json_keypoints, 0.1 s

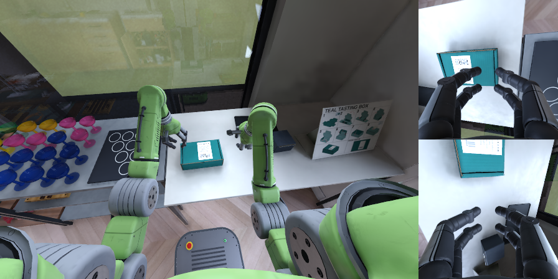R 500 -211 955, 38 0 -92, 92 -2 38, 25, tips 18 -20 147, 18 20 147, -18 21 147, -18 -21 147. L 518 89 955, -4 -17 -98, 8 98 -17, 24, tips 18 20 147, 18 -20 147, -18 -20 147, -18 20 147. Base. Head -7 52. Camera 108 -9 1484, 61 -7 -79, -12 -99 0
{"right": {"points": [454.3, -210.5, 1065.7, 479.3, -210.6, 946.3, 520.8, -211.5, 963.4], "thumb": [18.2, -20.4, 146.7], "index": [18.4, 20.5, 146.7], "middle": [-18.4, 20.8, 146.9], "ring": [-18.4, -20.6, 146.8]}, "left": {"points": [521.9, 109.5, 1073.0, 519.5, 110.9, 951.0, 515.9, 67.5, 958.6], "thumb": [18.3, 20.0, 146.6], "index": [18.4, -20.2, 146.6], "middle": [-18.4, -19.9, 146.6], "ring": [-18.4, 19.5, 146.9]}, "base": [0.0, 0.0, 0.000], "head": [-0.119, 0.902]}

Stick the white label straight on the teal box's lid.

{"right": {"points": [454.1, -210.5, 1065.6, 479.0, -210.5, 946.1, 520.6, -211.4, 963.2], "index": [18.4, 20.1, 146.8], "middle": [-18.4, 20.9, 146.9], "ring": [-18.4, -20.7, 146.7]}, "left": {"points": [521.3, 99.1, 1067.3, 519.5, 101.6, 945.3, 515.9, 57.9, 952.6], "thumb": [18.3, 20.5, 146.4], "index": [18.4, -20.3, 146.5], "middle": [-18.4, -19.9, 146.7], "ring": [-18.4, 19.6, 146.7]}, "base": [0.1, 0.0, 0.000], "head": [-0.117, 0.901]}
